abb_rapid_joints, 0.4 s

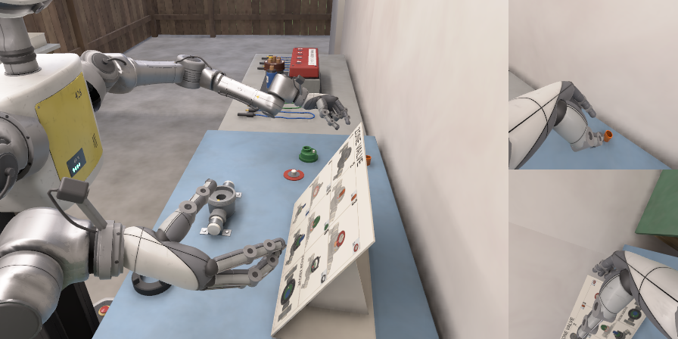R joints -8 63 36 126 -105 50 -62, 519 -375 334, 65 76 4, 70 -58 -43, 104, tips 9 -10 133, 25 112 135, 7 113 135, -11 113 131. L joints 44 67 -55 89 27 -21 124, 807 383 120, 51 -66 -55, -80 -60 -2, 20, tips 14 -24 134, 16 -73 135, 7 -47 80, -10 -43 71. Torso joints 682. Base. Camera 551 -757 637, -3 85 -52, 100 2 -2
T_ROB_R: MoveAbsJ [-7.6,62.8,35.6,126.1,-105.4,49.8,-62.3], vmax, fine, tool0;
T_ROB_R: g_MoveTo 103.7;
T_ROB_R: Set_thumb [8.8,-10.0,133.1];
T_ROB_R: Set_index [24.9,112.2,134.9];
T_ROB_R: Set_middle [6.5,112.7,135.3];
T_ROB_R: Set_ring [-11.4,113.1,131.3];
T_ROB_L: MoveAbsJ [43.9,67.4,-55.3,88.8,26.7,-21.2,124.0], vmax, fine, tool0;
T_ROB_L: g_MoveTo 19.6;
T_ROB_L: Set_thumb [14.3,-24.4,133.9];
T_ROB_L: Set_index [16.5,-73.4,135.1];
T_ROB_L: Set_middle [7.3,-47.1,79.8];
T_ROB_L: Set_ring [-10.5,-43.2,71.1];
Set_torso [682.1];
Set_base [0.0,0.0,0.0];

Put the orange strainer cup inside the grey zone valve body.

T_ROB_R: MoveAbsJ [-7.7,62.8,35.9,126.1,-105.2,49.8,-62.4], vmax, fine, tool0;
T_ROB_L: MoveAbsJ [52.6,60.5,-65.1,76.8,34.2,-20.8,116.9], vmax, fine, tool0;
T_ROB_L: g_MoveTo 21.3;
T_ROB_L: Set_thumb [14.5,-24.5,134.4];
T_ROB_L: Set_index [16.0,-77.0,135.2];
T_ROB_L: Set_middle [7.4,-47.2,80.2];
T_ROB_L: Set_ring [-11.0,-43.3,71.9];
Set_torso [681.3];
